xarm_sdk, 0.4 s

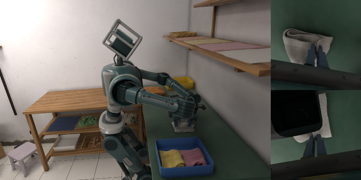R 377 -65 44, 10 14 -98, -8 -98 -15, 7. L 468 -76 39, -7 15 -99, -10 -99 -14, 7. Base. Camera 55 -1073 723, 5 93 -36, 99 -8 -7
right.set_servo_cartesian([376.8, -64.7, 44.3, -171.2, -4.9, -5.5])
right.set_gripper_position(54)
left.set_servo_cartesian([467.6, -75.9, 39.4, -172.0, 5.0, -5.2])
left.set_gripper_position(51)
base.move(0.0, 0.0, 0.0)

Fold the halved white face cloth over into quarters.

right.set_servo_cartesian([376.4, -69.6, 40.4, -172.3, -4.4, -5.5])
right.set_gripper_position(236)
left.set_servo_cartesian([467.8, -78.8, 39.5, -171.9, 5.4, -5.6])
left.set_gripper_position(234)
base.move(0.0, -0.1, 0.0)
